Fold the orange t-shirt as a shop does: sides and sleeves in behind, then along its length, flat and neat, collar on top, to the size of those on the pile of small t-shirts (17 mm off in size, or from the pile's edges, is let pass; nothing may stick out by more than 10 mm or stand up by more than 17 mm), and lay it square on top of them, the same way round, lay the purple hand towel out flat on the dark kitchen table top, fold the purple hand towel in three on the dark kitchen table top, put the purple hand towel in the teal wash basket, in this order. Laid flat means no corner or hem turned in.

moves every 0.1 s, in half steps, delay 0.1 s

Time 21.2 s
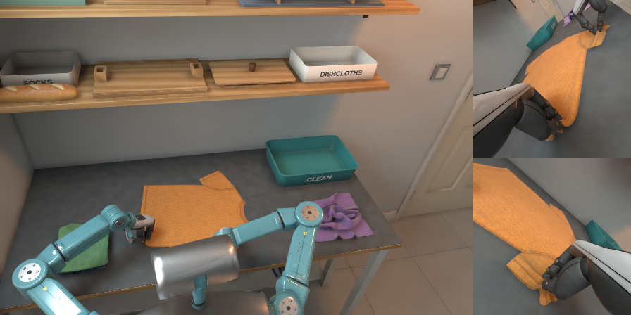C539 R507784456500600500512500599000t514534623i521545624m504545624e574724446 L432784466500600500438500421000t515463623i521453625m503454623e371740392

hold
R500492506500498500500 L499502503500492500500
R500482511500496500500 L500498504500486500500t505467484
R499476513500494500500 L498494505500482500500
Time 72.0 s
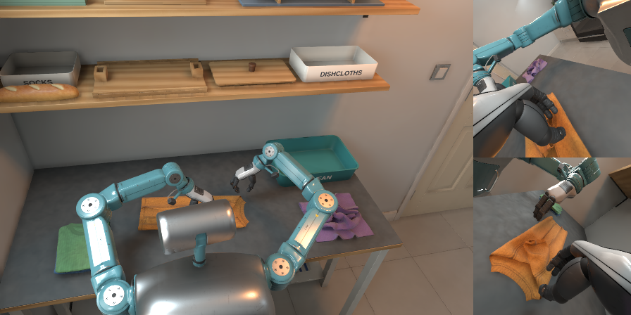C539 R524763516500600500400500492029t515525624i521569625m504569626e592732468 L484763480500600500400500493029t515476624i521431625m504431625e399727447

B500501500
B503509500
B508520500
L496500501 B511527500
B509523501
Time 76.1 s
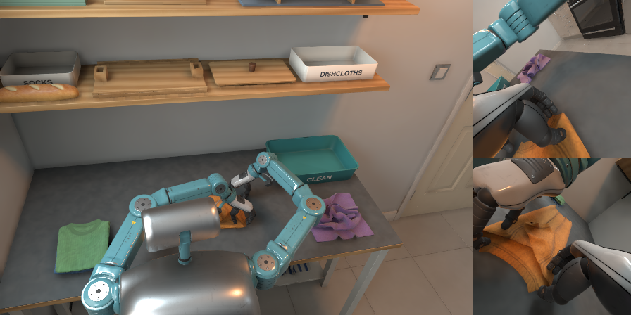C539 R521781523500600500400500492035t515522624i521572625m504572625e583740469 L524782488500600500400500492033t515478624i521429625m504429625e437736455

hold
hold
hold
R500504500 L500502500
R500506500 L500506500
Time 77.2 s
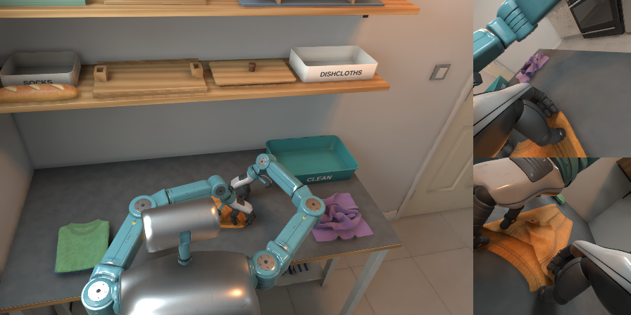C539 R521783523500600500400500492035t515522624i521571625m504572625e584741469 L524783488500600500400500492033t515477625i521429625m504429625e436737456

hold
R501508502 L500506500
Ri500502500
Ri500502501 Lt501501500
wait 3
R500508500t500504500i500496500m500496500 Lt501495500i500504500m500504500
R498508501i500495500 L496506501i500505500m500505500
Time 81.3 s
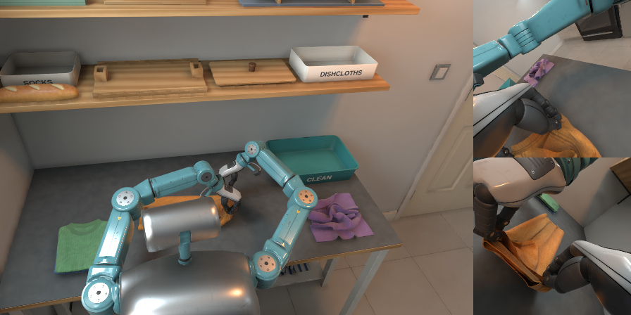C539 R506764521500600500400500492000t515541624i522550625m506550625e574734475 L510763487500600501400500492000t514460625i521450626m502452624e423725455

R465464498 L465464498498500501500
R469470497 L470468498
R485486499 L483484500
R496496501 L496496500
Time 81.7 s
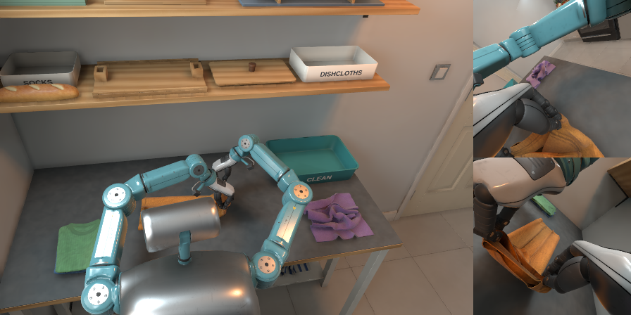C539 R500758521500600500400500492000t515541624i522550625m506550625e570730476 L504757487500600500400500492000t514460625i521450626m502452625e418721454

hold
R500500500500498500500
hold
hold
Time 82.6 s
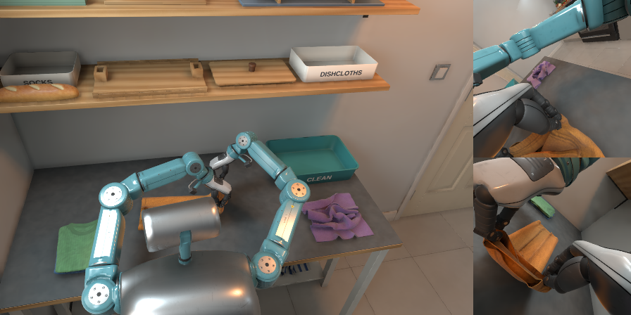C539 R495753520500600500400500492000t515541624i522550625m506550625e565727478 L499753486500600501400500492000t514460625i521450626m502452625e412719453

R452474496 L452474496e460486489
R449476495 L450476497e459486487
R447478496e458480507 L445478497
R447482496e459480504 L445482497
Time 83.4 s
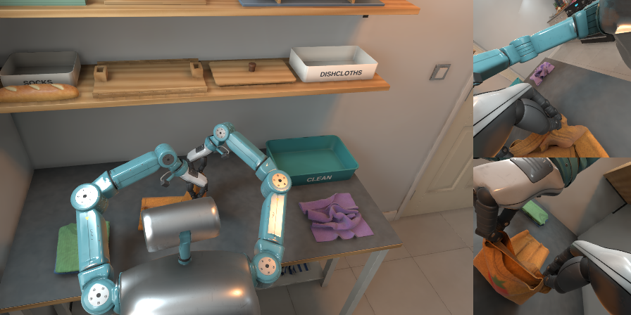C539 R475745518500600500400500492000t515541624i522550625m506550625e549721480 L478745484500600501400500492000t514460625i521450626m502452625e396717448

R445502497 L444502497
R445508497 L445506497
R447512496 L447512496
R450516497 L449516495
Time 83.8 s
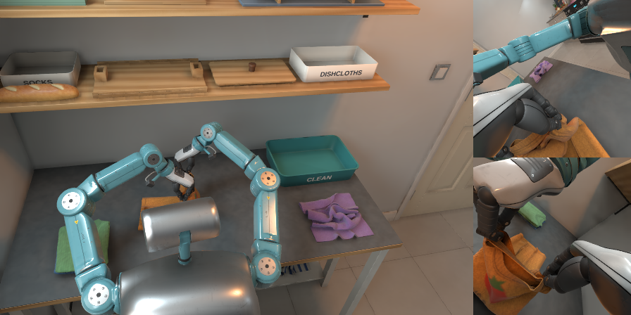C539 R463746518500600500400500492000t515541624i522550625m506550625e539720481 L466745483500600501400500492000t514460625i521450626m502452625e386719445

R452518496 L450518497
R454520496 L452522498498500501500
R456524497 L454524498e468514482
R459528498 L456526497e466512478
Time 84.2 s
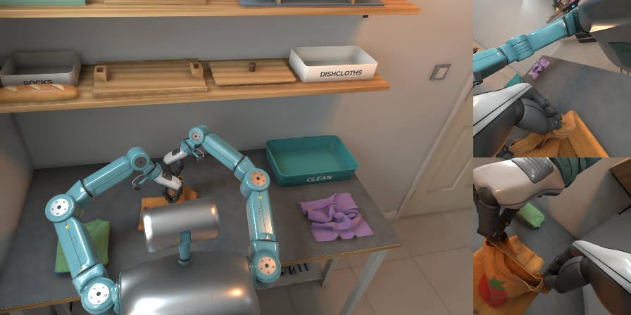C539 R452749517500600500400500492000t515541624i522550625m506550625e530722481 L455749482500600500400500492000t514460625i521450626m502452625e378724441

R461530497 L460530496
R463530497 L463532497
R465532498 L465532498
R467532497 L468532499
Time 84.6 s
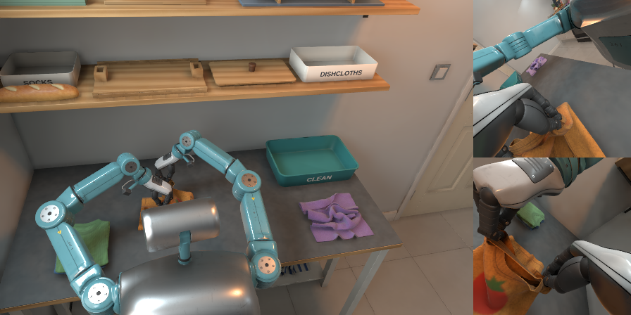C539 R444756516500600500400500492000t515541624i522550625m506550625e523725481 L446756482500600500400500492000t514460625i521450626m502452625e371727437

R471534498 L470532498
R474534499 L474534499
R476534498e480510499 L476534498
R478534498 L478532499
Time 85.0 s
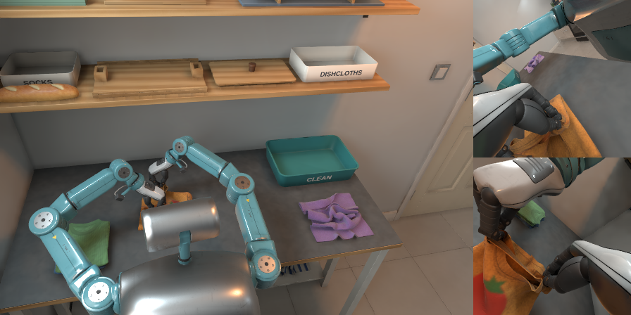C539 R437764515500600500400500492000t515541624i522550625m506550625e517729480 L439764481500600500400500492000t514460625i521450626m502452625e366733433

R480530499 L480532499
R483532500 L482532498
R487532499 L485530499e490510491
R489530498 L487530499e490508489
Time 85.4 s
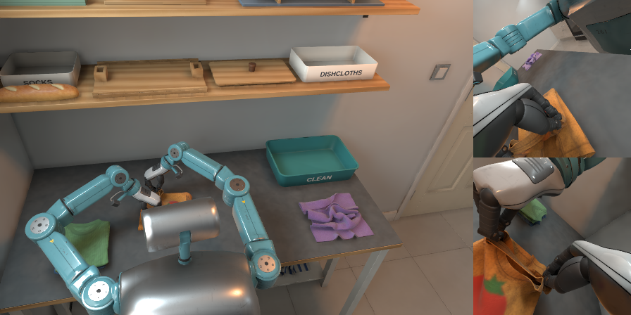C539 R432771515500600500400500492000t515541624i522550625m506550625e514732480 L435771481500600500400500492000t514460625i521450626m502452625e363737431

R489528500 L489528500
R489524500 L491526499
R494516500 L494516500
hold
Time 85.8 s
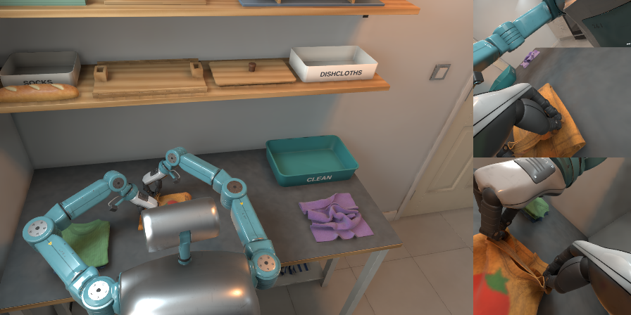C539 R430776515500600500400500492000t515541624i522550625m506550625e512735480 L432776481500600500400500492000t514460625i521450626m502452625e361739429

hold
hold
R496500500 L499500498
R493502498 L497500499
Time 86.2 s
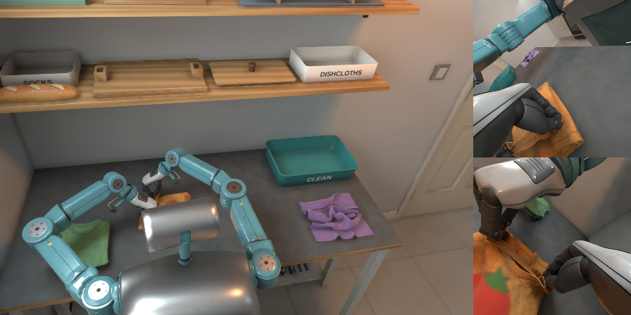C539 R430777515500600500400500492000t515541624i522550625m506550625e512735480 L432777481500600500400500492000t514460625i521450626m502452625e361739429

R489502498500498500500 L495502498
R487502499 L495502498
R487502499 L495502498
R489504498 L495502498
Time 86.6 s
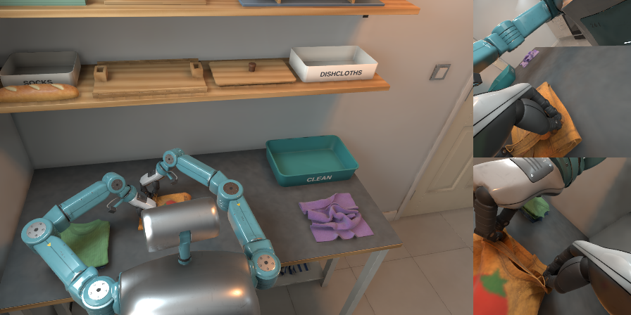C539 R427777515500600500400500491000t515541624i522550625m506550625e509736479 L431777480500600500400500492000t514460625i521450626m502452625e361739428

R489504498 L495504498
R491502499 L495502498
hold
R497500499
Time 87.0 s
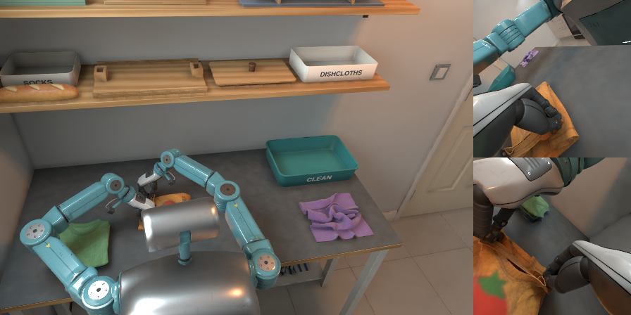C539 R426778514500600500400500491000t515541624i522550625m506550625e507736478 L430777480500600500400500492000t514460625i521450626m502452625e360740428

hold
hold
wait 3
Rt504529485i497482490m499492495 Lt505467483i497522489m503508495
Rt502513494i499496497m499502498 Lt503485493i499507496m502498498
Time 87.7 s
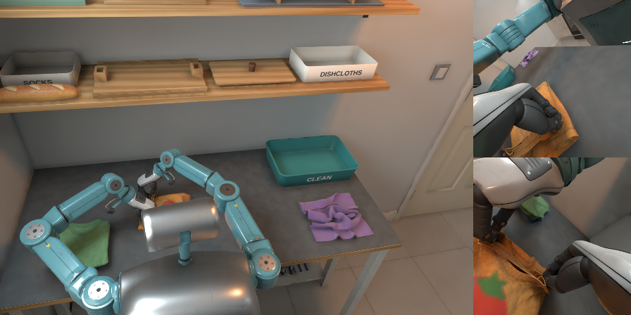C539 R425778514500600500400500491000t515541624i522550625m505551625e506736478 L430777480500600500400500492000t514460625i522450626m503452625e360740428

Rt500492499i499512500m499513500 Lt502506498i500489499m500487500
Rt500484501i499515500m500516501 Lt501514500i499483501m500483501
Rt500482501i499516500m500515501 Lt501517501i499482500m500482502
Rt500489501i500509500m500507501 Lt500511501i500490500m500490501
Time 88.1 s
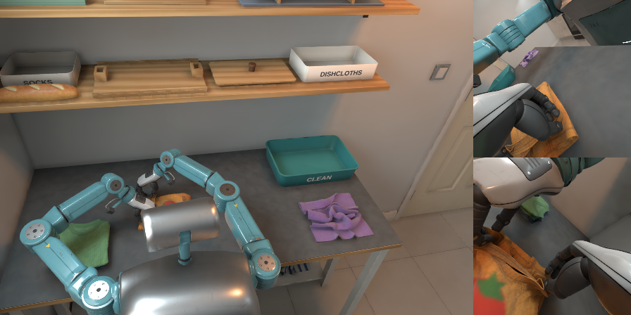C539 R425778514500600500400500491022t515529624i521565625m504566625e506736478 L430777480500600500400500492022t515471624i521434626m504435625e360740428

Rt500497500i500503500m500502500 Lt500503500i500498499m500497500
Li500501500
L497502499m500501500
R496500500 L496502500
R493500498 L493500498
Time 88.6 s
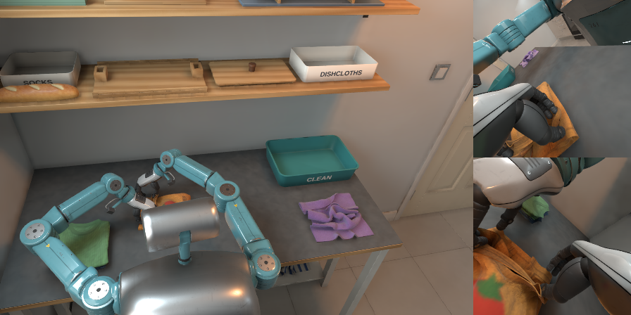C539 R425777514500600500400500491027t515526624i521568625m504568625e506736478 L430777480500600500400500492027t515474624i521432625m504432625e360740428

R491500499 L491500499
R489500500 L489500498
R487500499 L485498499
R484498497 L485498499
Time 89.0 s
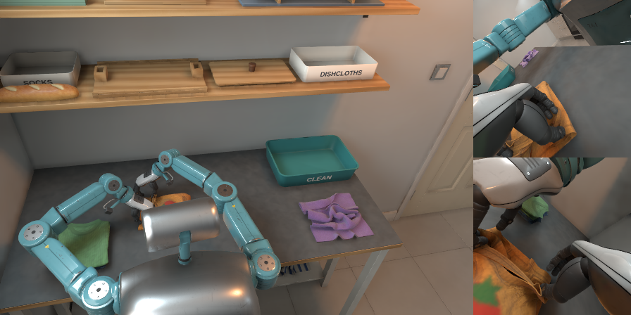C539 R423778514500600500400500491027t515526624i521568625m504568625e502736476 L428777479500600500400500492027t515474624i521432625m504432625e359740426

R482496498 L484496497
R478492499 L480494499
R478488498 L478490498
R483490495 L478484498
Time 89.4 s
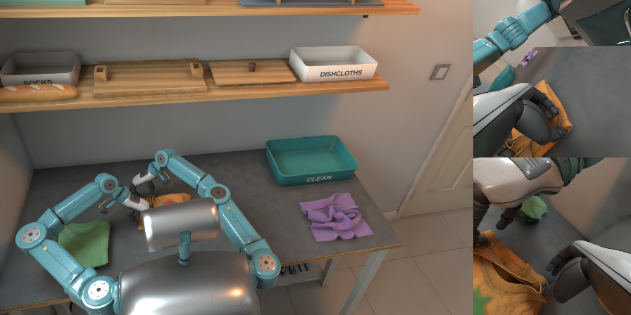C539 R420777514500600500400500491027t515526624i521568625m504568625e496736472 L425777479500600500400500492027t515474624i521432625m504432625e358740425

L480478499
L487480499
hold
hold
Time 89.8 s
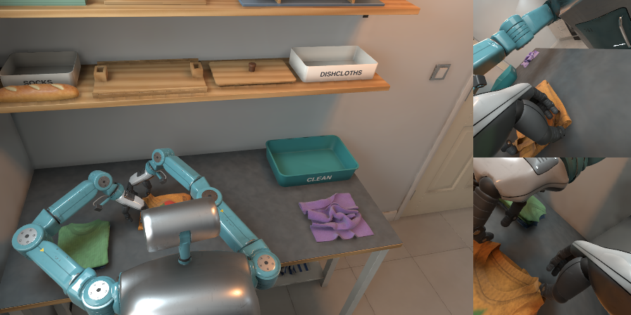C539 R418775513500600500400500491027t515526624i521568625m504568625e491735468 L420772478500600500400500492027t515474624i521432625m504432625e357739423

hold
hold
hold
R500496500500502500500 L499490496500498500500
R500494500500504500500 L498480494500492500500
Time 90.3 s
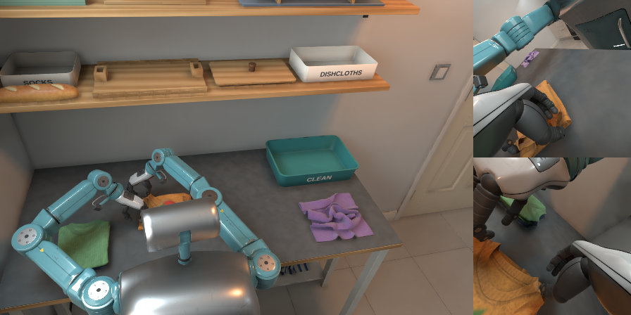C539 R418775513500600500400500492027t515526624i521568625m504568625e491735468 L420772478500600500400500491027t515474624i521432625m504432625e357739422

R500492500500506500500 L498476490500490500500e493482486
R501492502500508500500 L500476489500490500500
R501490502500508500500 L500476489500488500500
R501490502500508500500 L498476490500486500500
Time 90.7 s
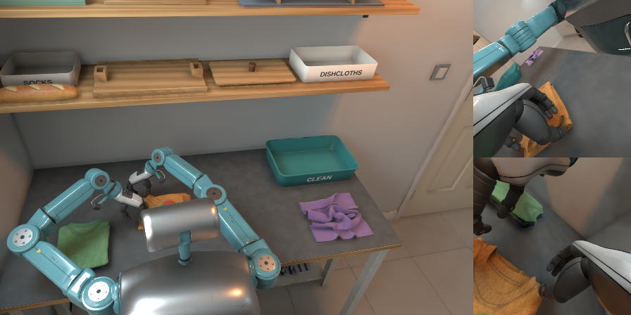C539 R418773513500600500400500497027t515526624i521568625m504568625e495734471 L420766476500600500401500483027t515474624i521432625m504432625e355735420

R501490502500508500500 L498480490500486500500
R501490502500508500500 L498484490500486500500
R501490502500508500500 L498488490500478500500
R501488502500508500500 L500492489500470500500
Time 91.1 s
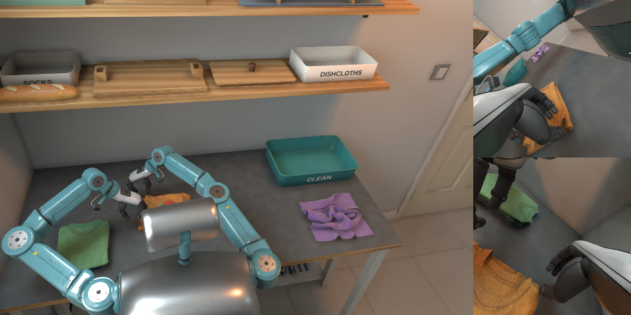C539 R418771513500600500400500503027t515526624i521568625m504568625e497733472 L420763474500600500404500473027t515474624i521432625m504432625e354734417

R503488501501508502500 L500492489499468498500
R503488503501508502500 L501492491499466498500
R504490505500508500500 L501494491500464500500
R504488505 L500494489500464500500
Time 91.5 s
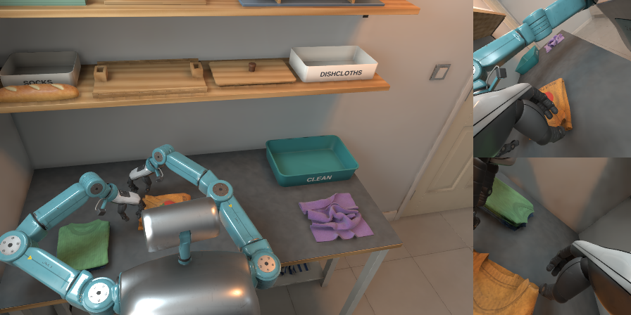C539 R419769514500600500400500509027t515526624i521568625m504568625e500731474 L420761472500600500415500447027t515474624i521432625m504432625e351732411

R507486506500504500500 L500494489500464500500e494484477
R509486507500504500500 L502494489500464500500
R511488507500504500500 L503494490500462500500
R511488507500504500500 L501496491500462500500
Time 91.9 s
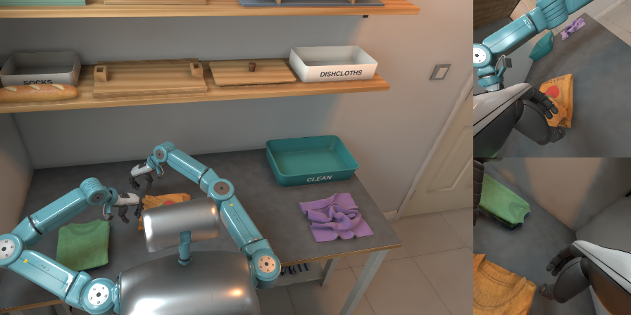C539 R420766516500600500401500512027t515526624i521568625m504568625e501729474 L420760469500600500433500426027t515474624i521432625m504432625e350729406

R512488508500504500500 L503496490500464500500
R514488508500504500500e512488504 L503494490500464500500
R513490506e512488504 L503496490498464501500
R513492506500502500500e512490504 L505496492500464500500
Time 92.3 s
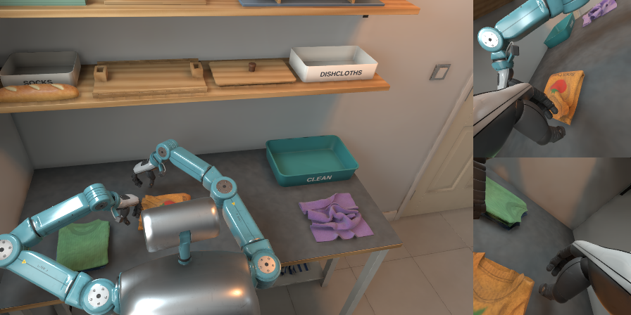C539 R423764517500600500401500515027t515526624i521568625m504568625e503728475 L421759468500600500452500412027t515474624i521432625m504432625e350728405

R512494504500500500500 L505498492500466500500
R514494503500498500500 L504498492500466500500
R513494501500496500500 L504498492500468500500
R513494501498496501500 L505498492500468500500e513476512
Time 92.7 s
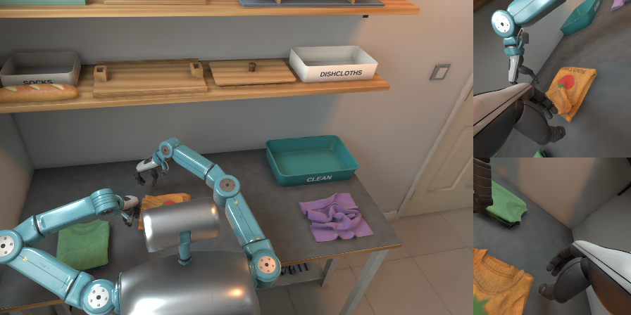C539 R425762518500600500401500514027t515526624i521568625m504568625e506726476 L422758466500600501476501403027t515474624i521432625m504432625e352724407

R513494501498496501500 L505498492500470500500e512474510
R513496501500496500500 L504498494500470500500
R513498501 L503500497498472501500
R513498501500498500500 L505500496498474501500
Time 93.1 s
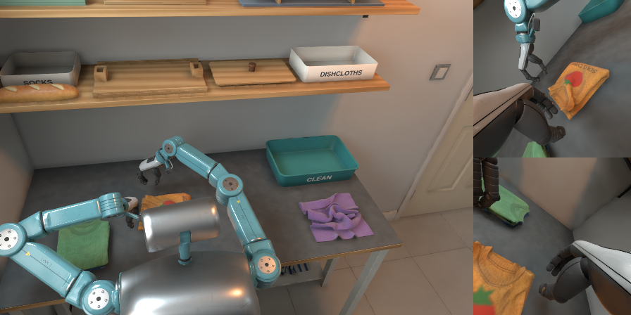C539 R429761518500600500401500511027t515526624i521568625m504568625e509726477 L423758464500600500501500400027t515474624i521432625m504432625e355718411

R513496500500496500500 L506498493500476500500
R511498500 L504500494500478500500
R506500500 L501500497500486500500
L500500500
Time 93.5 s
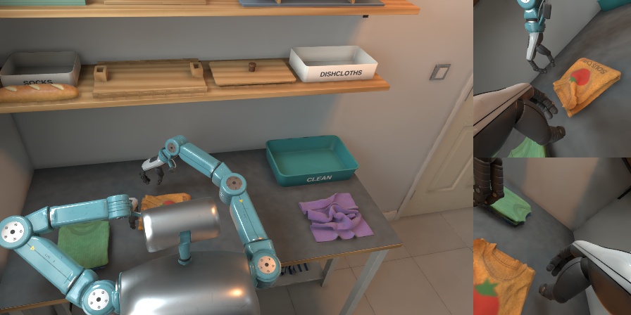C539 R431761518500600500400500510027t515526624i521568625m504568625e512726478 L424758463500600500516500401027t515474624i521432625m504432625e358715414

hold
hold
R503500501 L503500501
B500500501
R505500502 L503500503 B500499503
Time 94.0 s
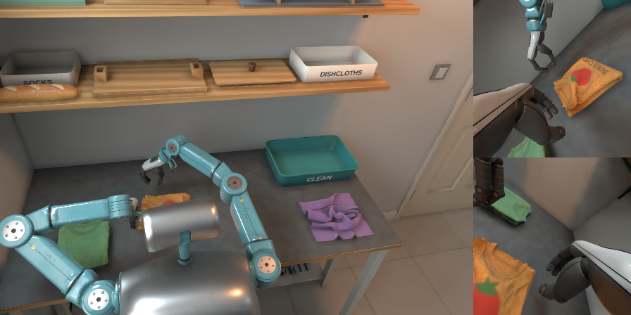C539 R431761518500600500400500509027t515526624i521568625m504568625e512726478 L424758463500600500516500401027t515474624i521432625m504432625e358715414

R508500504500502500500 L504500505500502500500 B499499505
R513500506 L507500506500504500500 B499499507
R515498507500504500500 L509500507500504500500 B499498508
R518500508 L510500509500504500500 B500498509
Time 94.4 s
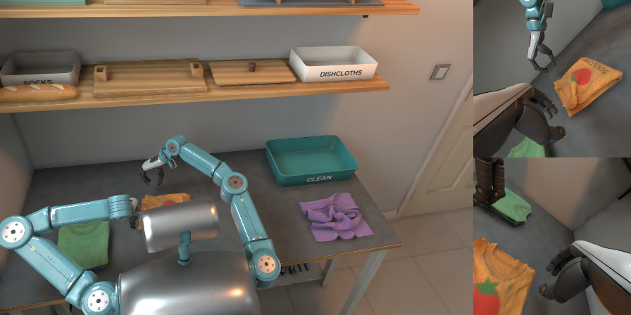C539 R431761518500600500400500509027t515526624i521568625m504568625e513726479 L424758463500600500516500401027t515474624i521432625m504432625e359715413

R522500509500504500500 L512500510500504500500 B500498510
R523500511500506500500 L513500512500504500500 B499498512
R526500512500506500500 L516500513500506500500 B498497514
R528500513500506500500 L517500513500506500500 B499497515
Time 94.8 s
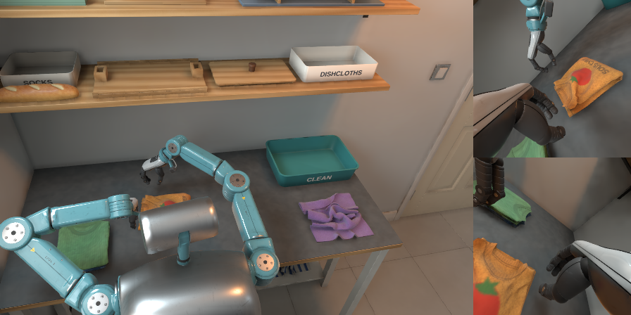C539 R431761518500600500400500509027t515526624i521568625m504568625e515725482 L424758463500600500516500401027t515474624i521432625m504432625e360715411

R528500513500506500500 L516500515500506500500 B499497516
R531502514499506498500 L517500517500508500500e513490512 B499496517
R535500515500508500500e534492507 L519500516500508500500e513492512 B498496518
R538498516500508500500e536490506 L522500520500508500500 B498496519
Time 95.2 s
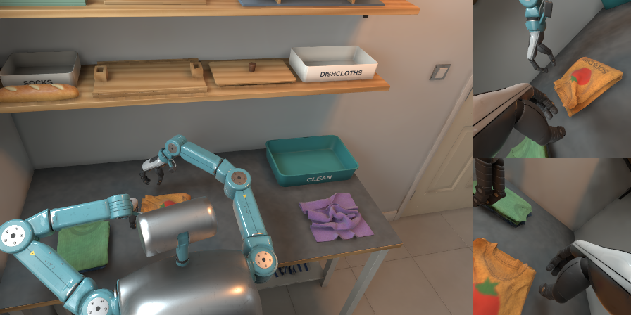C539 R431761518500600500400500509027t515526624i521568625m504568625e517725485 L424758463500600500516500401027t515474624i521432625m504432625e361713407

R536498517500508500500 L522500520500508500500 B499496520
R539500518500508500500 L522500520502508499500 B499496521
R541502519500510500500 L525500521502510499500 B498496522
R543500518500510500500 L525500521500510500500 B498495522
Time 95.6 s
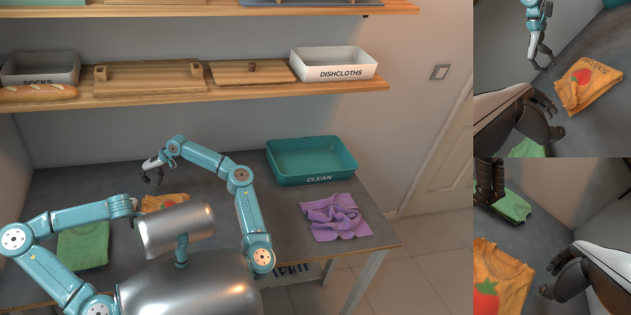C539 R431761519500600500400500509027t515526624i521568625m504568625e518724487 L424758463500600500516500401027t515474624i521432625m504432625e362713404

R543498518500508500500 L525500521500508500500 B498495523
R544500520500508500500 L525500523500508500500 B498495523
R543500518500510500500e540492504 L525500523500510500500 B498495524
R544500520500510500500 L525500523500510500500 B498495524
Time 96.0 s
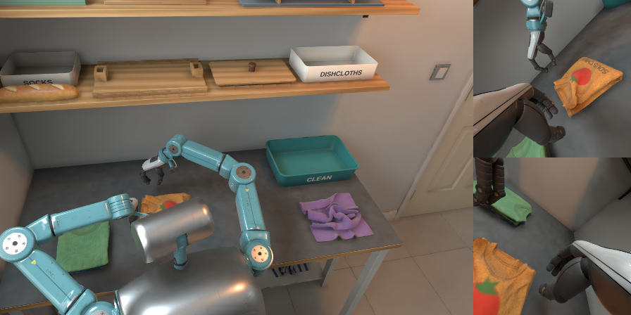C539 R431761518500600500400500509027t515526624i521568625m504568625e520724491 L424758463500600500517500401027t515474624i521432625m504432625e365713401

R546500519500510500500 L525500523500510500500 B499495524
R546500519500510500500 L525500523501510497500 B499496524
R544500520499510498500 L525500523500510500500 B498496524
R544500520499510498500 L525500523500510500500 B498495523
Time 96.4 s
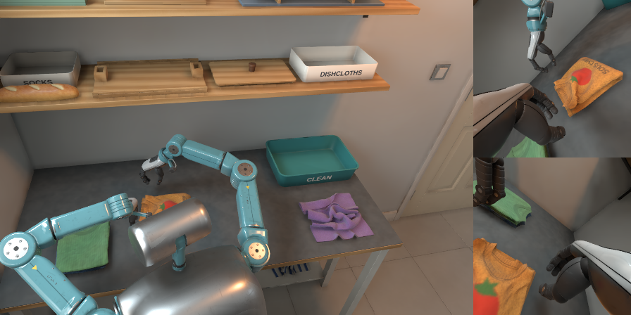C539 R430761518500600500400500509027t515526624i521568625m504568625e521724495 L423758463500600500517500401027t515474624i521432625m504432625e368713396

R544500520500510500500 L527500522500510500500e516494520 B498495523
R544500520500510500500 L525500523500510500500 B498495523
R540500517500508500500e539498501 L523500521500508500500 B498495522
R540500517500508500500e538494499 L523500521502508499500 B498496521
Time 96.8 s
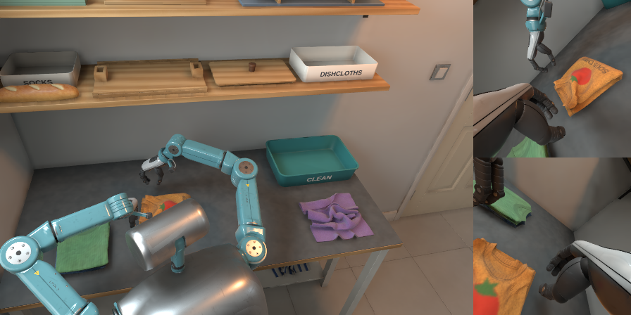C539 R430760518500600500400500509027t515526624i521568625m504568625e522724498 L423758463500600500517500401027t515474624i521432625m504432625e371713392

R539500518500508500500 L523500521502508499500 B499496521
R536500517500508500500 L520500518500508500500 B499496521
R536500517500508500500 L521500518500508500500 B498496519
R536500517500508500500 L521500518500508500500 B498496518
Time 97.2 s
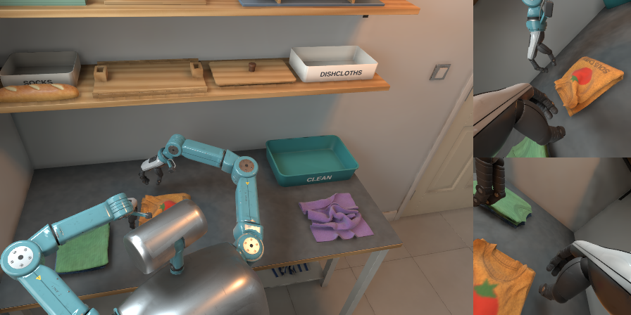C539 R430761518500600500400500508027t515526624i521568625m504568625e522723499 L423758463500600500517500401027t515474624i521432625m504432625e373713389

R533498514500508500500 L521500516500508500500 B499496517
R528502513499506498500 L516500515500506500500 B499497516
R526502514499506498500 L514500514500506500500 B499497515
R525498510500506500500 L513500512500506500500 B499497514
